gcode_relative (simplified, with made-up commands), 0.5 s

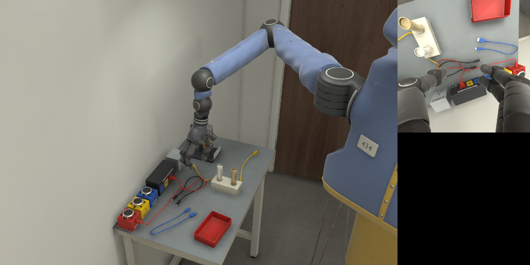R 302 -700 195, 15 1 -99, 98 14 15, 70, tips 0 -47 175, 15 46 176, -15 45 177. Base. Camera 1133 431 1243, -50 -67 -54, -79 61 -2

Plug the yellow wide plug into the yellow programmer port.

G91 G1 X-111.5 Y-20.5 Z-17.0 A0.0 B1.3 C-22.3 S70.0
